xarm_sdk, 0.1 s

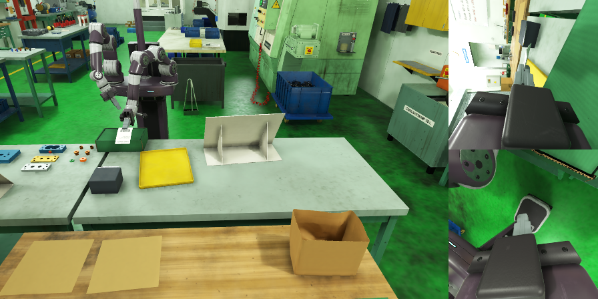R 344 -100 1011, 1 44 -90, 57 -74 -36, 0. L 620 5 997, 97 0 -25, -25 0 -97, 0. Base. Camera 2112 466 1695, -87 5 -49, 5 100 2
right.set_servo_cartesian([343.9, -100.5, 1011.0, -158.2, -15.0, 31.4])
right.set_gripper_position(0)
left.set_servo_cartesian([619.8, 5.4, 996.8, -104.3, 0.0, -89.8])
left.set_gripper_position(3)
base.move(0.0, 0.0, 0.0)

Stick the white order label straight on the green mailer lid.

right.set_servo_cartesian([394.0, -98.2, 1009.7, -150.6, -6.7, 9.9])
right.set_gripper_position(3)
left.set_servo_cartesian([581.9, -7.6, 991.6, -103.5, 0.2, -89.7])
left.set_gripper_position(0)
base.move(-0.1, 0.0, 0.0)
